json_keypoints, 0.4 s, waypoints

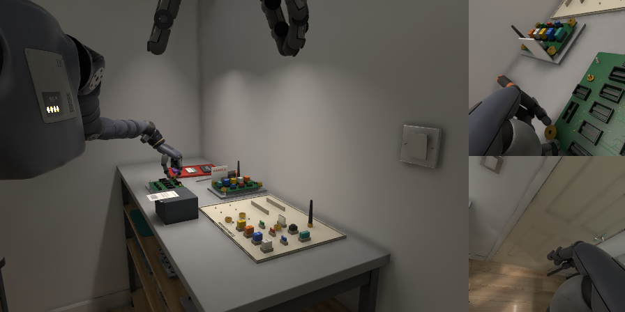R 399 -270 454, 0 0 -100, 100 0 0, 96, tips 15 -12 123, 21 106 124, 4 106 125, -13 107 122, -28 104 102. L 213 745 46, 0 0 -100, -100 8 0, 12, tips 15 -29 124, 15 -66 125, 7 -45 63, -11 -43 56, -22 -42 51. Base. Camera 390 -574 414, 6 97 -21, 100 -6 0
{"right": {"points": [399.4, -270.4, 573.7, 341.4, -270.2, 453.7, 457.4, -270.3, 453.7], "thumb": [15.0, -12.1, 123.1], "index": [21.1, 105.6, 124.2], "middle": [4.0, 106.3, 125.3], "ring": [-12.5, 106.7, 121.6], "little": [-28.1, 104.4, 102.2]}, "left": {"points": [212.4, 745.7, 165.8, 196.9, 746.7, 45.7, 228.4, 744.1, 45.8], "thumb": [14.8, -28.9, 123.6], "index": [15.2, -66.1, 124.9], "middle": [6.8, -44.9, 63.1], "ring": [-10.5, -42.6, 55.9], "little": [-22.1, -42.0, 50.9]}, "base": [0.0, 0.0, 0.000]}

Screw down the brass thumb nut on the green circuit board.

{"right": {"points": [399.8, -269.8, 573.6, 341.8, -269.7, 453.6, 457.8, -269.8, 453.6]}, "left": {"points": [213.9, 746.0, 173.4, 195.5, 742.1, 53.6, 230.0, 749.4, 53.3], "thumb": [14.8, -25.3, 123.6], "index": [15.2, -67.4, 124.9], "middle": [6.8, -44.9, 69.1], "ring": [-10.5, -42.0, 61.3], "little": [-22.2, -40.8, 54.1]}}
